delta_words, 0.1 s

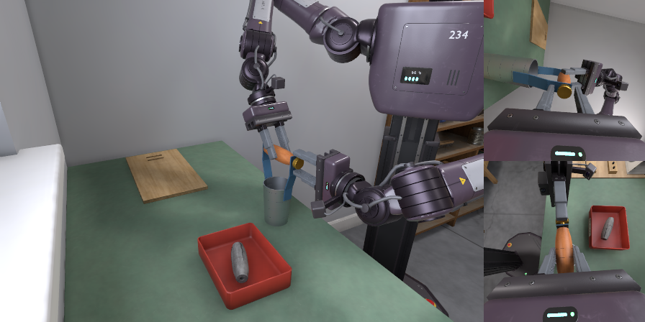R 90 294 712, 29 83 -47, -84 -1 -55, 33. L 130 297 653, -55 -1 84, -7 -100 -6, 39. Base. Camera 1268, 0 41 91, 100 1 0

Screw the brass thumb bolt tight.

R down 1 away 1 tipaway 0 close 33 L left 1 near 1 tipaway 0 close 39 B500500500
